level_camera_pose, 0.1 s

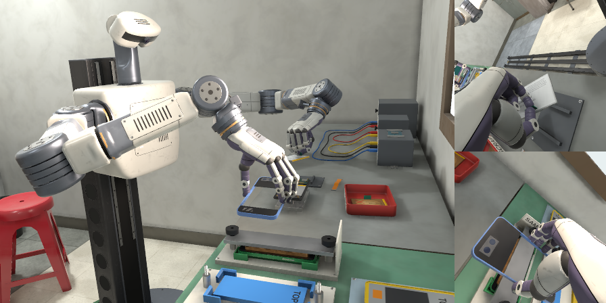R 63 284 747, 0 100 0, 94 0 -34, 71, tips 15 5 124, 21 91 126, 4 91 126, -12 86 122, -27 87 109. L 206 336 1175, -2 98 -21, 87 12 48, 0, tips 17 -38 106, 19 -50 108, 7 -44 64, -10 -41 57, -21 -40 52. Base. Camera 1235, -1 25 97, 100 5 0
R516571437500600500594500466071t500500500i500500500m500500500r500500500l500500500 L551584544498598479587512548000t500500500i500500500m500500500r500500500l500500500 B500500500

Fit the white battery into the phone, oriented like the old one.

R516571437500600500594500466057t503553485i499466497m500483498r500494500 L549583539503598480568513572000t502491495i502508495m500499499r500499499l500499499
